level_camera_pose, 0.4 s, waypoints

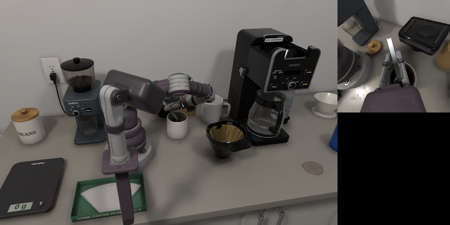R 2 482 811, -72 52 46, 54 0 84, 11. Camera 601, 0 53 85, 100 0 0
R501620453428552546554500584011

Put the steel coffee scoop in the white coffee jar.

R501625453429554545554500584000
